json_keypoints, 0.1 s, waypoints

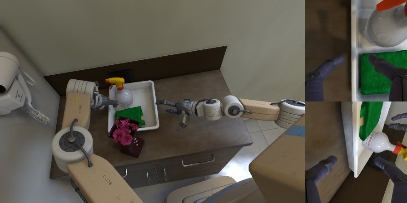R 521 145 67, 56 68 -47, 11 51 86, 68, tips 0 -43 146, 0 42 147. L 588 395 84, 33 -12 -93, -12 -99 9, 43, tips 0 30 146, 0 -30 147. Camera 73 250 843, 53 -7 -84, -25 -96 -8
{"right": {"points": [453.1, 63.7, 124.1, 515.8, 122.8, 29.6, 525.3, 167.5, 105.1], "thumb": [0.0, -42.9, 146.1], "index": [0.0, 41.9, 146.8]}, "left": {"points": [548.0, 409.5, 196.6, 584.3, 363.4, 87.3, 591.7, 426.0, 81.7], "thumb": [0.0, 30.2, 146.1], "index": [0.0, -29.7, 146.8]}}

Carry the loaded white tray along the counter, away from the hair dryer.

{"right": {"points": [456.5, 70.0, 120.0, 521.6, 133.4, 35.0, 528.9, 167.2, 91.4], "thumb": [0.0, -30.9, 146.1], "index": [0.0, 29.9, 146.9]}, "left": {"points": [550.7, 407.3, 188.5, 585.8, 362.1, 78.4, 593.3, 424.9, 73.3], "thumb": [0.0, 30.3, 146.0], "index": [0.0, -29.9, 147.0]}}
